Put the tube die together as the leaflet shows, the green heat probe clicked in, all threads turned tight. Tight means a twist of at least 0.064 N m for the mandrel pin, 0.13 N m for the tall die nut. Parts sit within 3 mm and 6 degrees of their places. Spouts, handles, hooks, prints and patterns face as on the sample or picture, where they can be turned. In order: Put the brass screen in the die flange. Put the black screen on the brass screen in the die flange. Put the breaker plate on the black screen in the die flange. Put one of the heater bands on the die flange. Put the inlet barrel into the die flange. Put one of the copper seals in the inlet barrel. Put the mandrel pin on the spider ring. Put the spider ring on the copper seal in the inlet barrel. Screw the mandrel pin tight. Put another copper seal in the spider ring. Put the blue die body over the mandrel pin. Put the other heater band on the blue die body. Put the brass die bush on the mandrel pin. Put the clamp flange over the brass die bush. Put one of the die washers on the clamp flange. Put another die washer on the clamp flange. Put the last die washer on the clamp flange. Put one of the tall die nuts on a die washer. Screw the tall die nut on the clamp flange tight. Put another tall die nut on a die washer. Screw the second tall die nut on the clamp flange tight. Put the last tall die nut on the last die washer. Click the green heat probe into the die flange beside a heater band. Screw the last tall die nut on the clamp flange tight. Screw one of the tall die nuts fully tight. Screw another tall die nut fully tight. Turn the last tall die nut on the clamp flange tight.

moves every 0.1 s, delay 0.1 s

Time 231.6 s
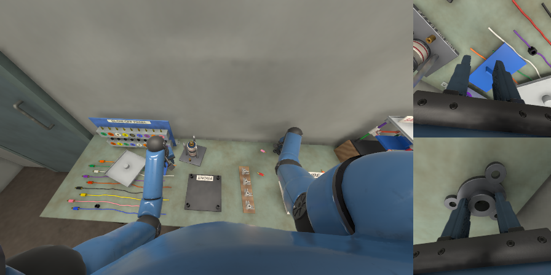C555 R635713375518598509455500589041e584634305 L447683335500600509411504454037e447653255

R491472500500497500500
R480462499499494501500
R467462498499491501500
R457467498499488502500
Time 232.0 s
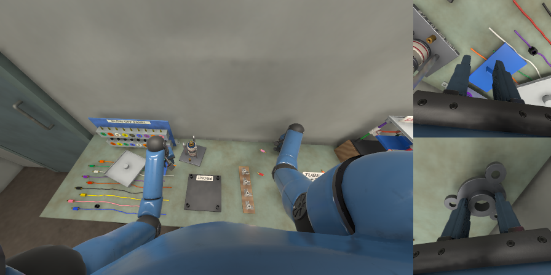C555 R630703375517598509451500587041e580638301 L447683335500600509411504454037e446653255

R450473499498485503500
R448476501498483503500
R447480501498482503500
R447482501498482503500
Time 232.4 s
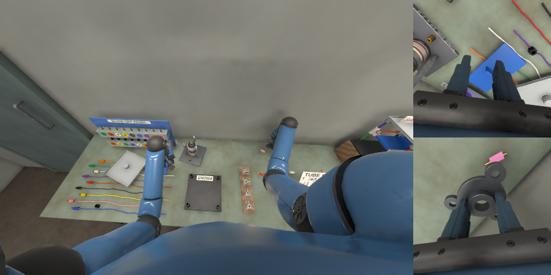C555 R610691374511599510433500574041e571644296 L447683335500600509411504454037e447653255

R446482502499481503500
R445483502499479503500
R445483503500478503500
R445484504500478503500
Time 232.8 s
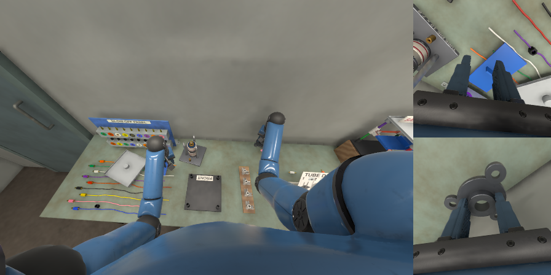C555 R587684375504599510415499552041e563646294 L447683335500600509411504454037e446653255

R445484504501478503500
R445484504501477503500
R445484503502477503500
R445484503502476502500
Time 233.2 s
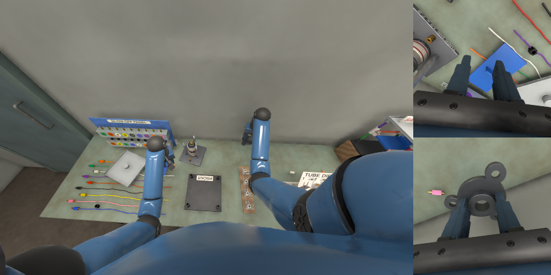C555 R563678376497599511402495521041e557646295 L447683335500600509411504454037e446653255

R445485502503476502500
R446485502504475502500
R446485501504475502500
R446485500504475502500
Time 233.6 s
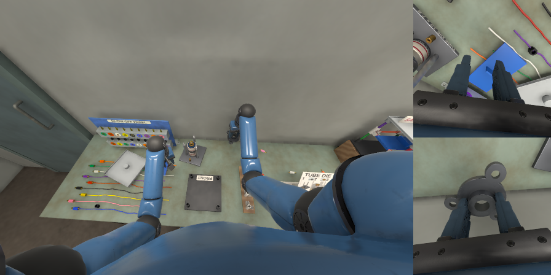C555 R539672377490599513402492483041e549646296 L447683335500600509411504454037e447653255

R446485499504474501500
R445486497504473501500
R446488494503472500500
R446491492503472499500
